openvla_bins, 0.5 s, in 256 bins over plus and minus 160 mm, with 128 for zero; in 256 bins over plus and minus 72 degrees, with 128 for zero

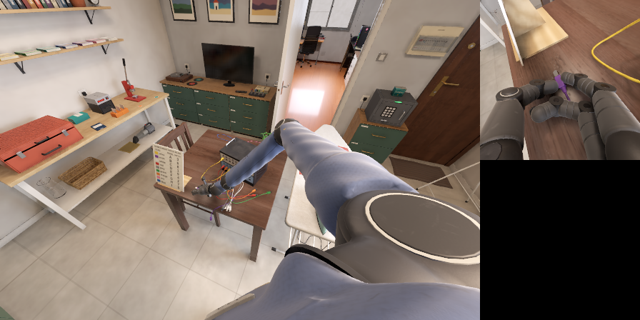R -289 209 1189, -58 15 80, 76 -26 60, 0, tips 0 -14 167, 15 10 175, -15 -25 119. Base. Camera 1732, 0 -72 -69

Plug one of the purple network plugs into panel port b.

128 128 128 128 128 128 0 128 136 122 128 128 128 128 128 128 128 128 128
